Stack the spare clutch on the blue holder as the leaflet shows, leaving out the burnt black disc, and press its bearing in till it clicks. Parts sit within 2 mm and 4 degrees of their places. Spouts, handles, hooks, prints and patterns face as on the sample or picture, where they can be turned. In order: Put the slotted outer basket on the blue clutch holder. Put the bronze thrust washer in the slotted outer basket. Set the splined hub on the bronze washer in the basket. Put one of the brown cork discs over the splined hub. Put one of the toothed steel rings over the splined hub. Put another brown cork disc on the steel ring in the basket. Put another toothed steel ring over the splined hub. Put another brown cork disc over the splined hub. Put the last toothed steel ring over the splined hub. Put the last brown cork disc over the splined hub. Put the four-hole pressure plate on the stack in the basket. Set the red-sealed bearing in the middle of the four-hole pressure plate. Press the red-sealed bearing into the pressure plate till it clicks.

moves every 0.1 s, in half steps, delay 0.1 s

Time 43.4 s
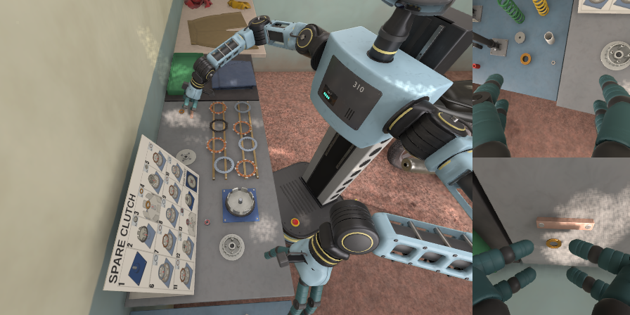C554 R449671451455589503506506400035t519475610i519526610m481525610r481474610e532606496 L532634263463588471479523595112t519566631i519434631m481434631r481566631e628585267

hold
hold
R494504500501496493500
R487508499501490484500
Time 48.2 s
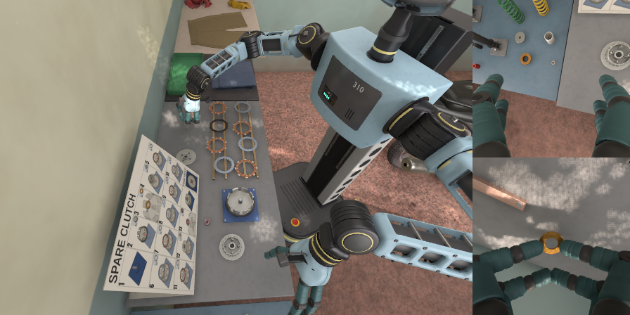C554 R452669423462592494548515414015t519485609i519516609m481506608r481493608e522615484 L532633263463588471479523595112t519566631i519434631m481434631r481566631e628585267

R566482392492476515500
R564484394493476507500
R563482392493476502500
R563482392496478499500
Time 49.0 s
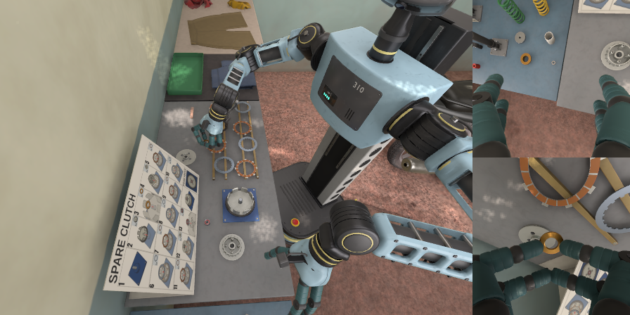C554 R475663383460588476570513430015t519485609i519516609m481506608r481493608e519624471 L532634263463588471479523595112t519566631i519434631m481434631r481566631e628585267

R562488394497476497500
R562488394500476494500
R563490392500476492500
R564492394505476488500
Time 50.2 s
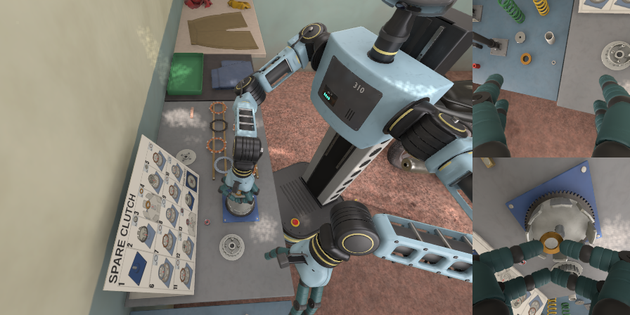C554 R507664328492598482594501465015t519485609i519516609m481506608r481493608e518622414 L532634263463588471479523595112t519566631i519434631m481434631r481566631e628585267

hold
hold
R500498503
hold
hold
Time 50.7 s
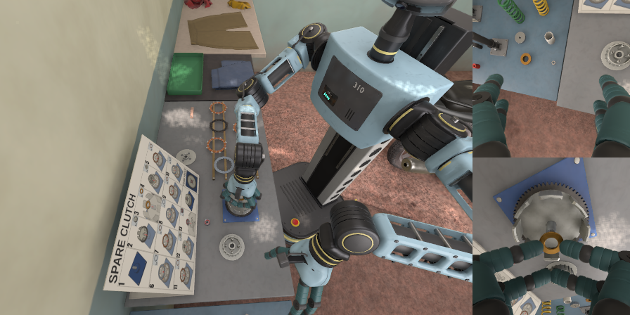C554 R508665325493598482594500466015t519485609i519516609m481506608r481493608e520621410 L532634263463588471479523595112t519566631i519434631m481434631r481566631e628585267

hold
hold
R500500506
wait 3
R501506501
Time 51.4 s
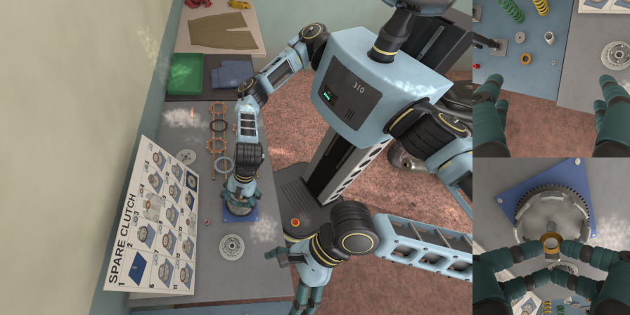C554 R508665326493598482594500466015t519485609i519516609m481506608r481493608e520622411 L532634263463588471479523595112t519566631i519434631m481434631r481566631e628585267

R503514503
R503518503
R500520503
R500518503
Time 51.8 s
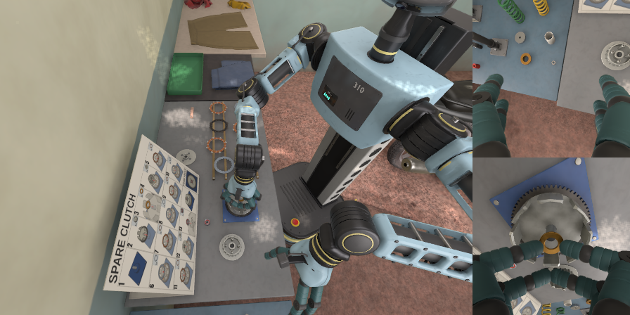C554 R508668326493598482594500466015t519485609i519516609m481506608r481493608e520622411 L532634263463588471479523595112t519566631i519434631m481434631r481566631e628585267

R501516501
hold
hold
hold
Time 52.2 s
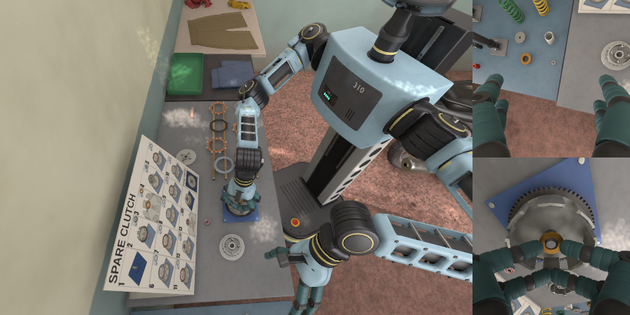C554 R508671326493598483594500466015t519485609i519516609m481506608r481493608e521623411 L532634263463588471479523595112t519566631i519434631m481434631r481566631e628585267

Rt500502499i500497498m500498499r500502499
Rt500501500i500499500m500499500r500501500
Rt500499500i500501500m500501500r500499500
Rt500497500i500504500m500503500r500497500
Rt500494500i500506500m500505500r500495500
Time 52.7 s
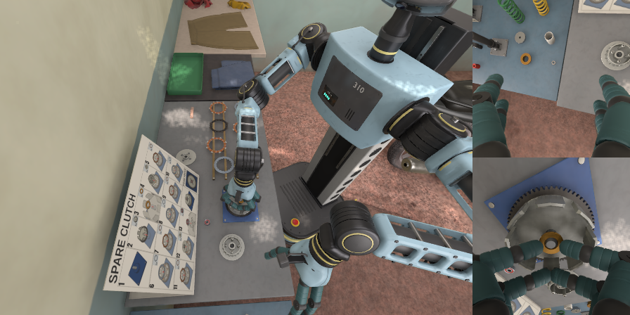C554 R508671325493598482594500466015t519484609i519516609m481506609r481493609e521623411 L532634263463588471479523595112t519566631i519434631m481434631r481566631e628585267

Rt500497500i500503500m500512500r500489500
Rm500511500
Rm500508500
hold
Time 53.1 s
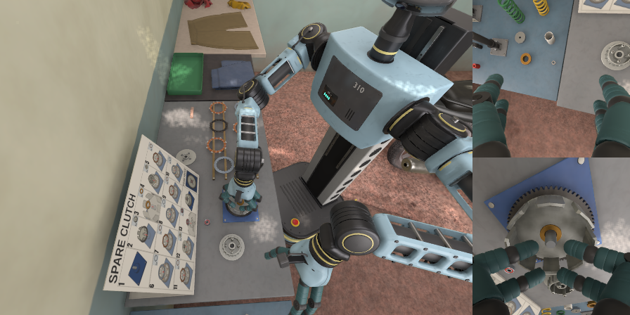C554 R508671325493598482594500466024t519480609i519520609m481516609r481484609e521623411 L532634263463588471479523595112t519566631i519434631m481434631r481566631e628585267

R500498503
R500488503
R500474503
R501456501
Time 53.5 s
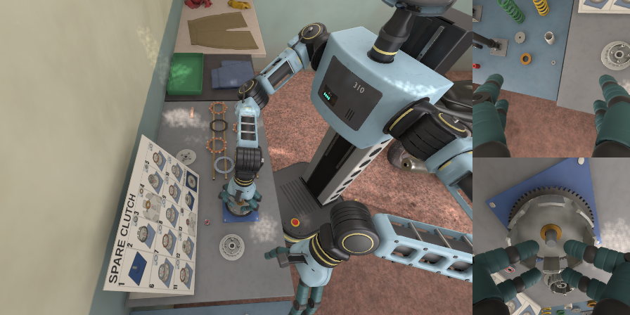C554 R508670326493598482594500466024t519480609i519520609m481519609r481481609e521623411 L532634263463588471479523595112t519566631i519434631m481434631r481566631e628585267

R500446503
R500446503
R500454503
R501470501
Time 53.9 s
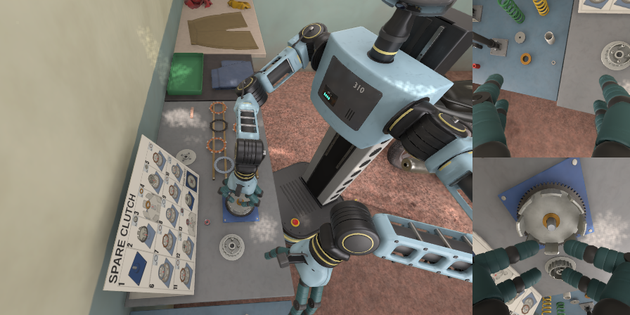C554 R508661326493598482594500466024t519480609i519520609m481519609r481481609e519620411 L532634263463588471479523595112t519566631i519434631m481434631r481566631e628585267

hold
hold
hold
R496478510499498501500 L495498509503498500500t500494500i500506500m500506500r500494500
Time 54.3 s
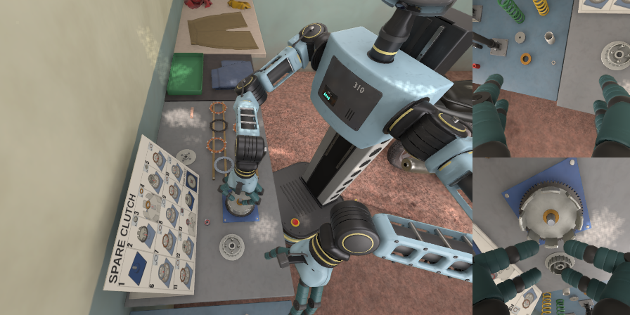C554 R508658325493598482594500466024t519480609i519520609m481519609r481481609e519619410 L532634263463588471479523595112t519566631i519434631m481434631r481566631e628585267

R492456520499494504500 L491496516504494501500t500488500i500512500m500512500r500488500
R482440543495486512500 L484496523507490501500t500488500i500512500m500512500r500488500
R475438561491478519500 L479494529509488502500t500489500i500511500m500511500r500489500
R465442577490474526500 L473496535511486502500t500489500i500511500m500511500r500489500
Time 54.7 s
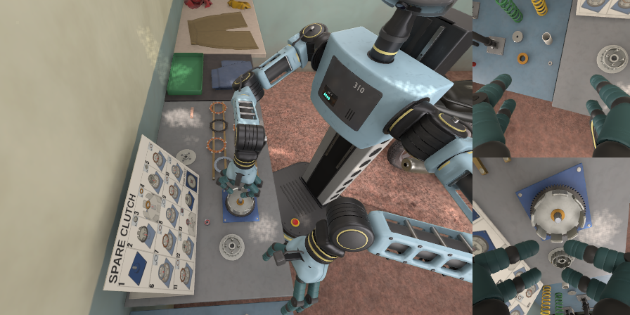C554 R506650330490597480596504471024t519480609i519520609m481519609r481481609e516617413 L530633266464589472475519595092t519554631i519445631m481445631r481555631e625585267

R461450584490472529500 L471498538513484504500t500489500i500511500m500511500r500489500
R460456588491470530500 L469500540514482505500t500489500i500511500m500511500r500489500
R460462591494470530500 L468502541514480505500t500489500i500511500m500511500r500489500
R458466594500470530500 L467506543514480505500t500489500i500511500m500511500r500489500
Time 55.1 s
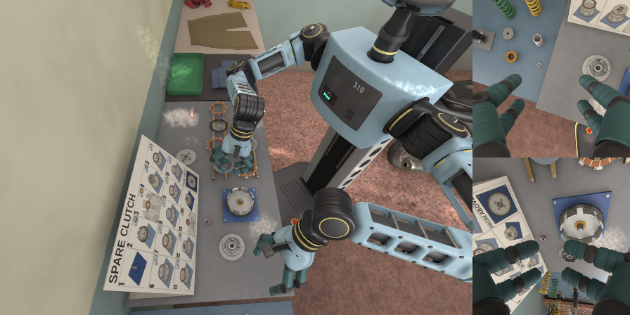C554 R499641344477593470597520488024t519480609i519520609m481519609r481481609e510617430 L524633272465591476465511593066t519540631i519458631m481458631r481542631e619584267

R455470597504468528500 L467510543513482506500t500495500i500510500m500510500r500490500
R452474600511468526500 L467516543515482508500t500496500i500505500m500505500r500495500
R451478601515468525500 L468524544513482509500t500497499i500504499m500504499r500496499
R451482601519468523500 L469532542513480509500t500490498i500513497m500513497r500487497
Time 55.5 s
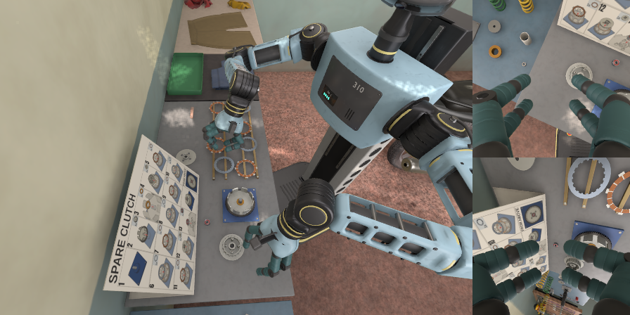C554 R490636362467589468592537508024t519480609i519520609m481519609r481481609e508614449 L518636280464591480454501589048t519532631i519468631m481468631r481532631e611583267

R452486600522470520500 L469540540512482508500t500499500i500501500m500501500r500499500
R454488598525470517500 L471548538512484508500t500503501e464506507
R452490597528470517500 L472552537512484508500e462508509
R453492596529470516500 L476554532509486508500t500502500e469514507
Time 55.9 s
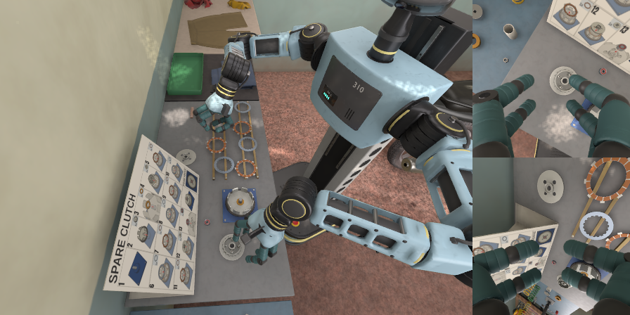C554 R481633380462588473583546531024t519480609i519520609m481519609r481481609e510609465 L512644287462591483444492583043t519530631i519471631m481471631r481529631e605585268

R453494596529472513500 L479554529509486508500
R455496594530472511500 L481550526507488507500
R455498594532472510500 L484546523507490507500
R453498596532470510500 L487540518505492507500
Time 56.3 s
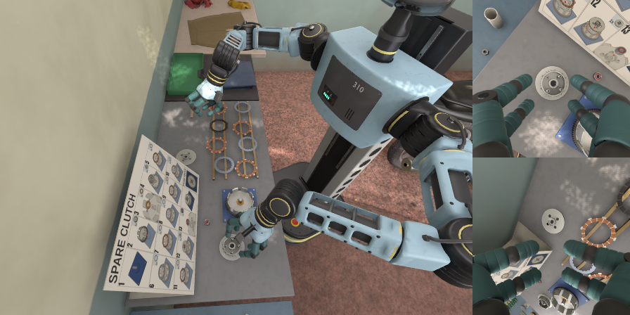C554 R472633397459589481572544554024t519480609i519520609m481519609r481481609e514603477 L508653292459590484438485577045t519531631i519469631m481469631r481531631e599588270

R455500594530470509500 L491536516503494506500
R456500590524472509500 L494530513503496503500
R461502581522474509500 L496524510503496503500
R469502567516478509500
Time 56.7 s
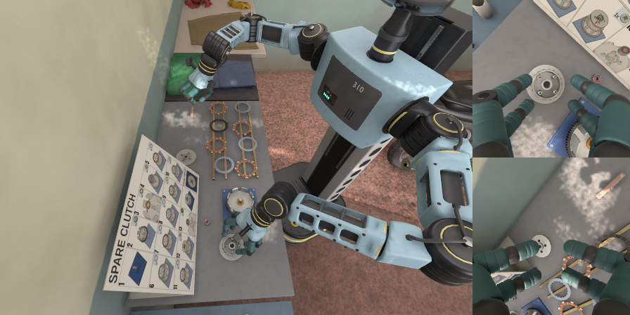C554 R464633414457589489558537573024t519480609i519520609m481519609r481481609e520599486 L505660295458589485435482574045t519531631i519469631m481469631r481531631e596591271

R478500551512484508500
R489500530
R496500513503496503500
hold
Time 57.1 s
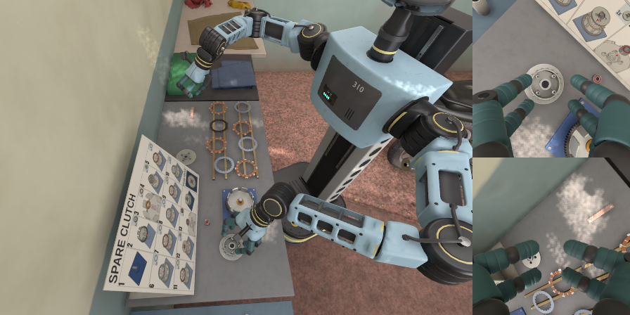C554 R460633423454588491549534580024t519480609i519520609m481519609r481481609e524597492 L505661296457589485435481573045t519531631i519469631m481469631r481531631e595592271

hold
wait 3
R503498497
hold
hold
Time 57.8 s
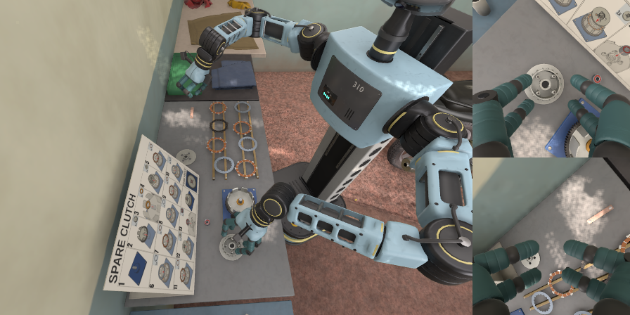C554 R459633423454588491549534581024t519480609i519520609m481519609r481481609e524597492 L505661295457589485435481573045t519531631i519469631m481469631r481531631e595592271

R503498500
hold
hold
L499504499504500490500
L494510497508500480500
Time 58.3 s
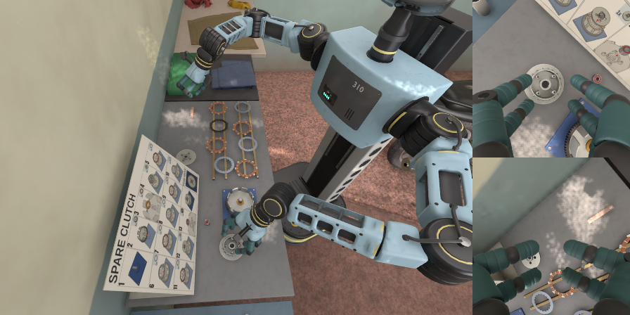C554 R460633422454588491549534581024t519480609i519520609m481519609r481481609e524597492 L505661295457589485435481573045t519531631i519469631m481469631r481531631e595592271

L491516498510500471500
L490520496511500464500
L490522496512500463500
L490522496512500463500
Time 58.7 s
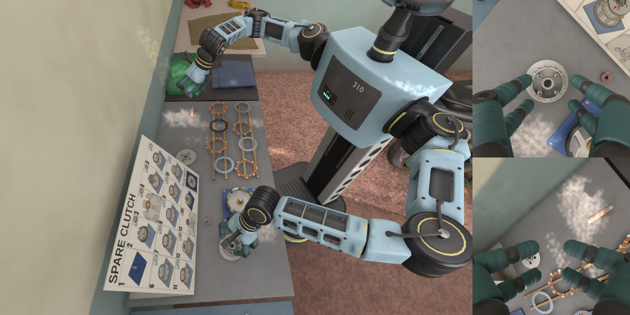C554 R460633422454588491549534581024t519480609i519520609m481519609r481481609e524597492 L504665295475597491432489572045t519531631i519469631m481469631r481531631e589592274

L493522496511500464500
L494524497511500467500
L496526499509500478500
L500528500
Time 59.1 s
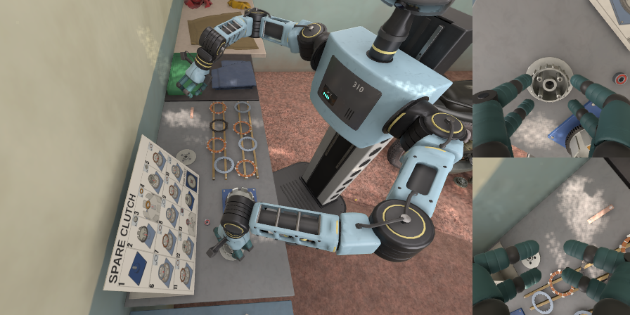C554 R460633422454588491549534581024t519480609i519520609m481519609r481481609e524597492 L503669294498600499431499572045t519531631i519469631m481469631r481531631e578595281

L501518499
hold
hold
hold
Lt500495500i500505500m500505500r500495500
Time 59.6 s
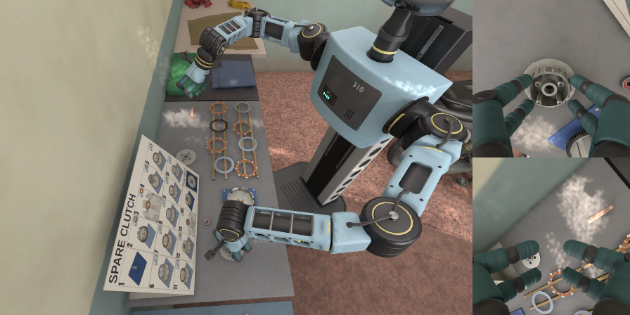C554 R460633422454588491549534581024t519480609i519520609m481519609r481481609e524597492 L502673294500600500431500572045t519531631i519469631m481469631r481531631e576597283

hold
Lt500495500i500505500m500505500r500495500
Lt500495500i500506500m500506500r500494500
Lt500499500i500502500m500502500r500498500
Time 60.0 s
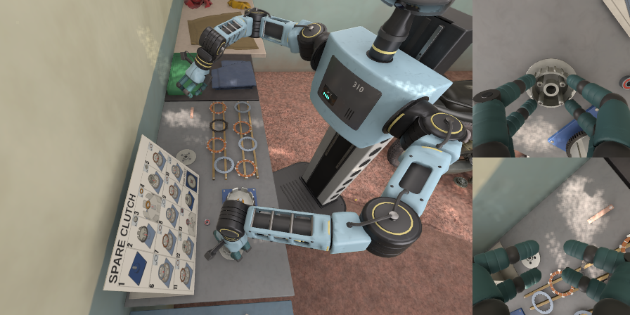C554 R460633422454588491549534581024t519480609i519520609m481519609r481481609e524597492 L502673294500600500430500572035t519526631i519474631m481474631r481526631e576597283

Lt500494498i500510497m500510497r500489497
Lt500488496i500518494m500519494r500481494
Lt500485495i500523491m500524491r500476491
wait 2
L501494501
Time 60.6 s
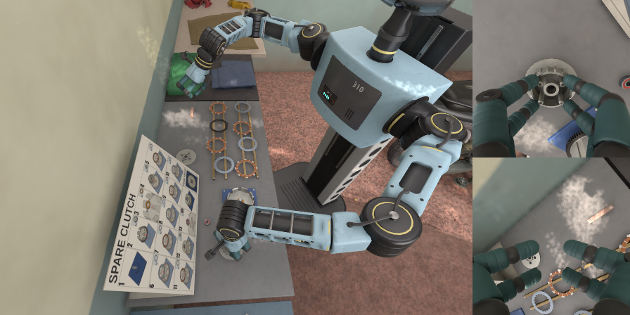C554 R460633422454588491549534581024t519480609i519520609m481519609r481481609e524597492 L502672294499600500430500572028t519522630i519478631m481476631r481524631e576597283

L501488501t500489497i500521493m500522492r500477492
L503488500t500496499i500510497m500512496r500487495
L501486499t500509504i500489504m500494502r500504502
Li500484506
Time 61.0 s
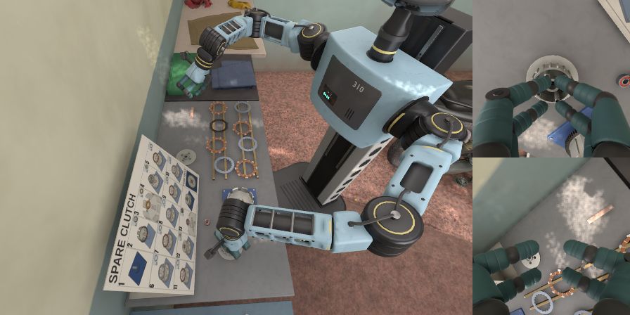C554 R460633422454588491549534581024t519480609i519520609m481519609r481481609e524597492 L502671294500600500430500572001t519511627i519494625m481491626r481509627e576597283

L503492500
Li500495501r500505501
Lm500498501
hold
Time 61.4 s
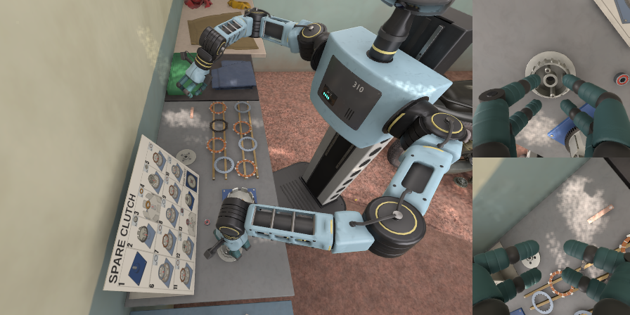C554 R460633422454588491549534581024t519480609i519520609m481519609r481481609e524597492 L502669294500600500430500572026t519521631i519479631m481479631r481521631e576596283

L503492500
L503484500
L503480500
L503480500
L503486500
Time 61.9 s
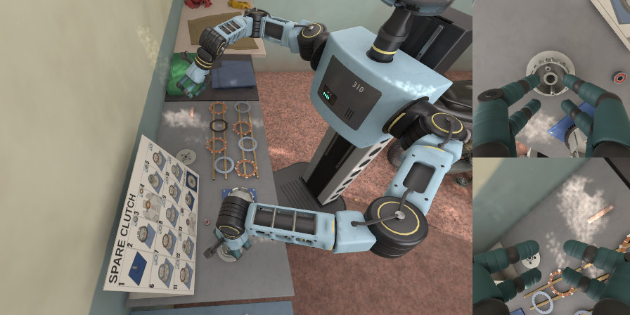C554 R460633422454588491549534581024t519480609i519520609m481519609r481481609e524597492 L502667294500600500431500572026t519521631i519479631m481478631r481521631e577595283

hold
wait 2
Lt500501500i500499500r500501500
Lt500509502i500491502m500492502r500509502
Lt500522504i500476504m500477504r500523504
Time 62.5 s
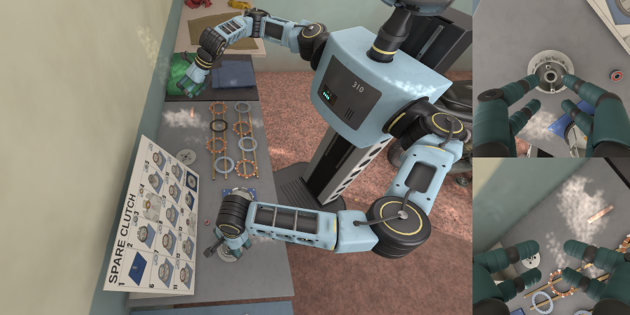C554 R460633422454588491549534581024t519480609i519520609m481519609r481481609e524597492 L502666294500600500430500572027t519522631i519478631m481478631r481522631e577594282

Lt500533502i500465502m500467502r500537502
Lt500532498i500466498m500468498r500536498
Lt500521496i500476496m500475496
Lt499512497
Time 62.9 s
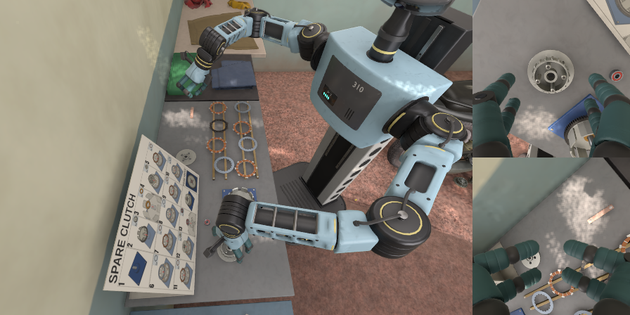C554 R460633422454588491549534581024t519480609i519520609m481519609r481481609e524597492 L502666294500600500430500572098t519558633i519443633m481445634r481558634e577594282

hold
hold
Lt500492500i500508500m500507500r500493500
L501498499500502500500t500488500i500512500m500511500r500489500
L501498499500504500500t500489500i500512500m500511500r500489500
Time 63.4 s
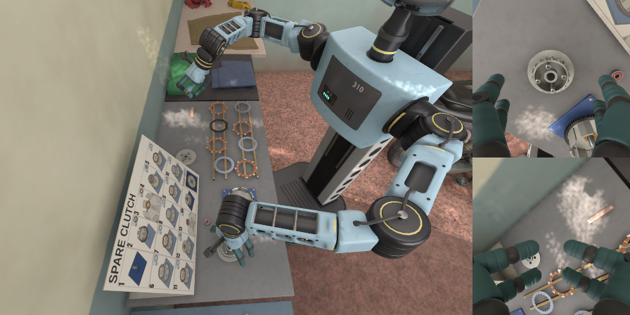C554 R460633422454588491549534581024t519480609i519520609m481519609r481481609e524597492 L502666294500600500430500572111t518564632i519437631m481436632r481564632e577594282

L500500500500506500500t500490499i500511499m500510499r500490499
L500500500500508500500t500489499i500511498m500510499r500490499
L501500499500508500500t500489494i500511493m500510497r500490498
L500500497500508500500t500487486i500514486m500511489r500489490
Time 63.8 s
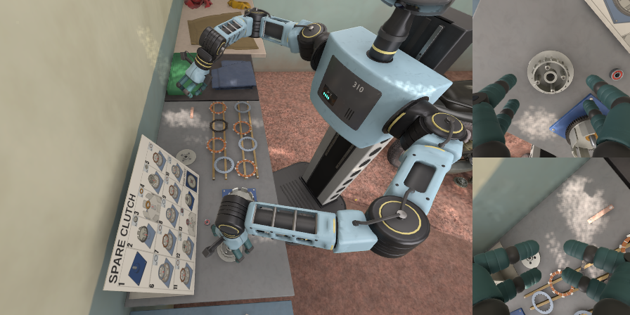C554 R460633422454588491549534581024t519480609i519520609m481519609r481481609e524597492 L502666294500600500433500574080t518548631i519452631m481450631r481550631e576594283

L500500497500510500500t500484483i500516484m500516484r500485485
L499502499500510500500t500492494i500506497m500510494r500490493
L500502500500512500500t500498500i500506498m500508497r500491497
L500504500500512500500t500498497i500503495m500504494r500496494
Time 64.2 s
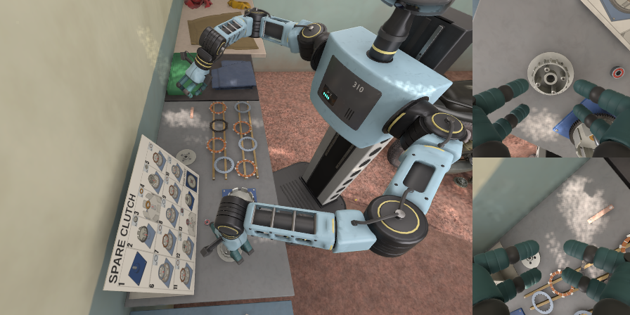C554 R460633422454588491549534581024t519480609i519520609m481519609r481481609e524597492 L502666294500600500437500578046t519531616i519468618m481466620r481534620e576595283

L500504497500512500500t500497495m500502494r500498494
L500506497500510500500m500502494r500498494
L500508497501510501500t500498499i500502499m500502499r500499499
L501508499500508503500t500494497i500509496m500509497r500492497
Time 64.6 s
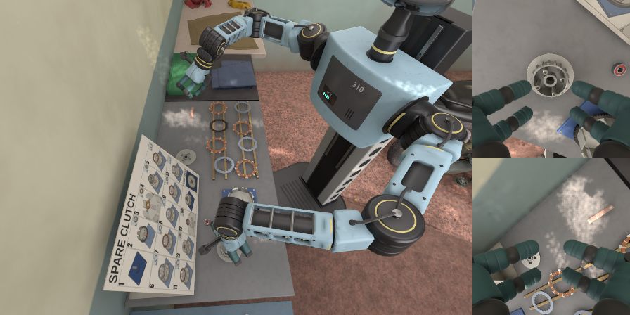C554 R460633422454588491549534581024t519480609i519520609m481519609r481481609e524597492 L501667293500600500443500582041t519529613i519471613m481470615r481530615e575595284

L501508499499508501500t500500499i500500499m500501499r500499498
L501508499500508500500t500502500i500498500
L501510499500506500500
L501510499500506500500
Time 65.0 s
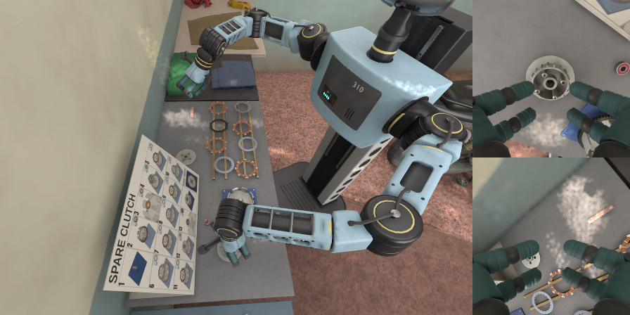C554 R460633422454588491549534581024t519480609i519520609m481519609r481481609e524597492 L501669293500600500448500585037t519527612i519474612m481474613r481527613e575596284

L503510500
L503508500
L503506500500502500500
hold
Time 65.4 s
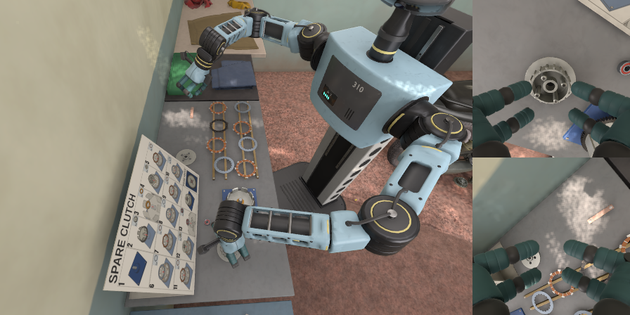C554 R460633422454588491549534581024t519480609i519520609m481519609r481481609e524597492 L501671293500600500450500587040t519528612i519472613m481472613r481529613e575597284

hold
hold
L503508500
L503520500
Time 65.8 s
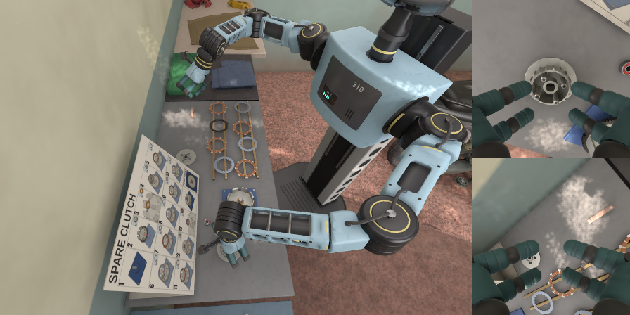C554 R460633422454588491549534581024t519480609i519520609m481519609r481481609e524597492 L501671293500600500451500587040t519528612i519472613m481472613r481529613e575597284

L501528499
L501528499
L503524500
L503518500
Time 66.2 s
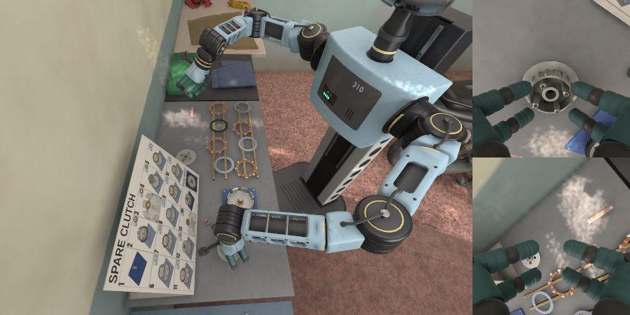C554 R459633422454588491549534581024t519480609i519520609m481519609r481481609e524597492 L501676293500600500451500587040t519528612i519472613m481472613r481529613e574599285

L503510500
hold
Li500499500m500499500
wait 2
Lt500497497
Lt500498499i500503499m500503499r500497499
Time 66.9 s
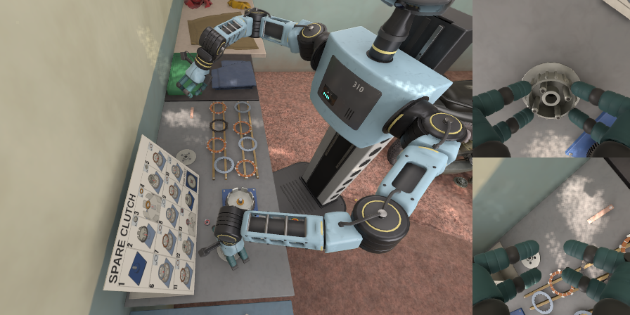C554 R460633422454588491549534581024t519480609i519520609m481519609r481481609e524597492 L501678293500600500451500587039t518527611i519472612m481472613r481528613e574600286

Lt500497499i500506498m500506498r500494498
hold
Lt500497499i500505498m500505498r500495498
Li500504498r500495498
Li500505497m500506497r500494497
Lt500496498i500506497r500493497
Li500507497m500507497
Lt500495498m500508496r500492496
Li500508496m500509496r500491496
Lt500494497i500509496m500510495r500490495
L503496500i500510495
L503490500t500493497i500511495m500511495r500489495
L501484499m500512494r500488494
L501480501t500492496i500512494m500513493r500487493
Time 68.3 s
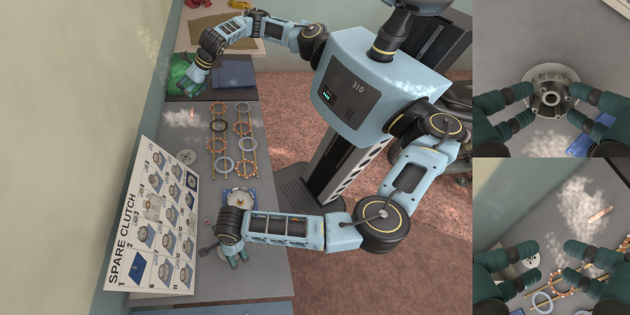C554 R459633422454588491549534581024t519480609i519520609m481519609r481481609e524597492 L501677293500600500451500587035t519526611i519474611m481474612r481526612e574600285

L501482501
Li500514493m500514492r500486492
Lt500491495m500515492r500485492
Lt500490495i500515492m500516491r500484491
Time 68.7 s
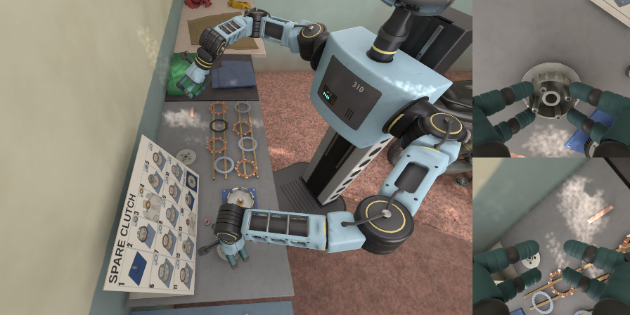C554 R460633422454588491549534581024t519480609i519520609m481519609r481481609e524597492 L501675293500600500451500587035t519526611i519474611m481474612r481526612e574599285

L503498500
Li500516491m500517490r500483490
L503490500
L503474503
L505452515500502500500
L512434535500504500500
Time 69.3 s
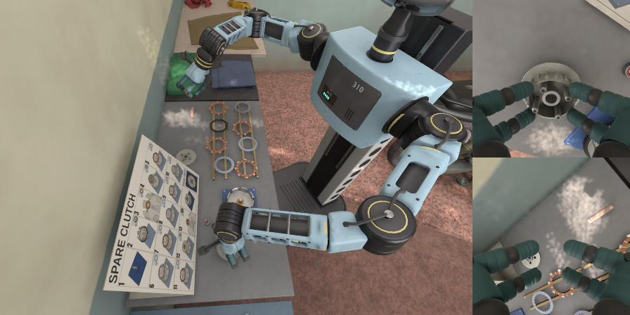C554 R459633422454588491549534581024t519480609i519520609m481519609r481481609e524597492 L501672293500600500451500587035t519526611i519474611m481474612r481526612e575598285

L518432560500506500500
L524442587500506500500
L527454603500508500500
L529460610500510500500
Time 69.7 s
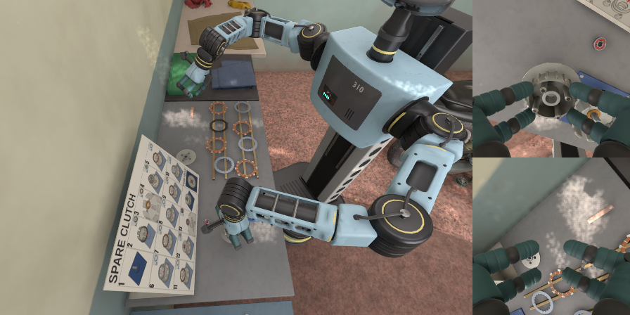C554 R460633422454588491549534581024t519480609i519520609m481519609r481481609e524597492 L504661305499600500454500589035t519526611i519474611m481474612r481526612e576593283

L529474608501510499500
L527490598501508499500
L522510580501506499500
L517524559e481504518
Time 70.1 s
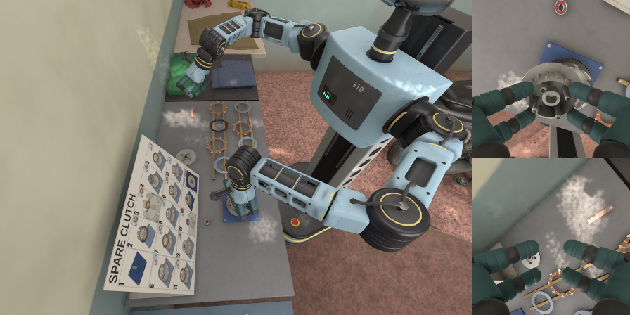C554 R460633423454588491549534581024t519480609i519520609m481519609r481481609e524597492 L508657324499600499459501591035t519526611i519474611m481474612r481526612e574590284

L512526535
L508516515501502501500
L504506504
hold
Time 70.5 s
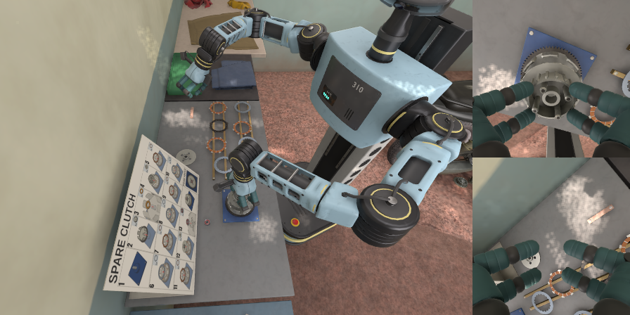C554 R459633423454588491549534581024t519480609i519520609m481519609r481481609e524597492 L510661330499600500460500592035t519526611i519474611m481474612r481526612e572591287

hold
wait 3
L503498497
hold
hold
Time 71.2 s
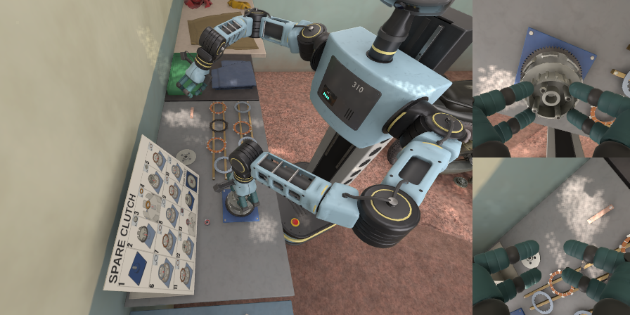C554 R459633423454588491549534581024t519480609i519520609m481519609r481481609e524597492 L510661330499600500461500592035t519526611i519474611m481474612r481526612e572591286

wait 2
L501504499
L501508499
L501512499501500499500
L501512499
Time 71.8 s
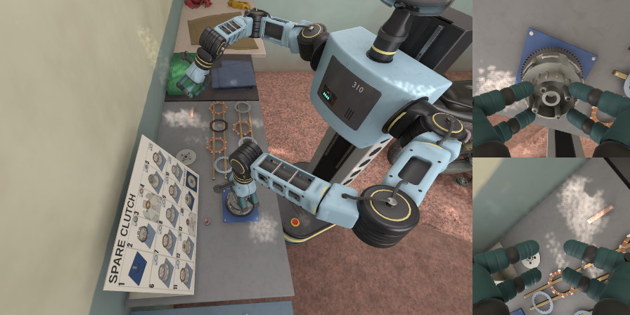C554 R460633423454588491549534581024t519480609i519520609m481519609r481481609e524597492 L510662330499600500461500592035t519526611i519474611m481474612r481526612e572592287

L501512499
L501512501
L501512501
L503512500
